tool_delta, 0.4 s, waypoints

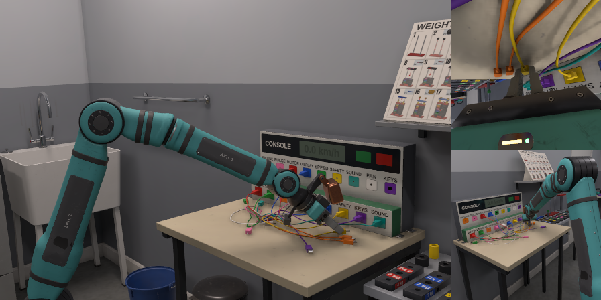R 321 505 1383, 73 68 4, -6 0 100, 15. Camera 531, -1 18 98, 100 4 0

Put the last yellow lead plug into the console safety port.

R438600400463499466485
